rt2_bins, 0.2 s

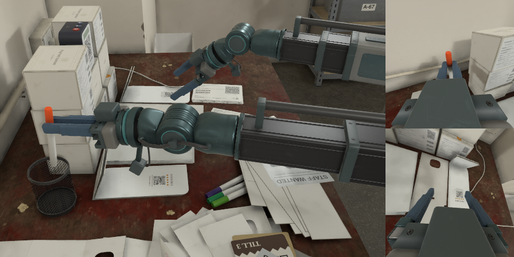R 670 -460 82, 66 -32 -68, -13 -94 32, 80. L 903 -80 213, 95 -28 -13, -29 -96 -1, 13. Camera 689 524 621, -5 -82 -58, -100 6 0

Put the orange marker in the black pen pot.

0 128 128 128 128 128 128 0 132 127 119 131 137 130 255
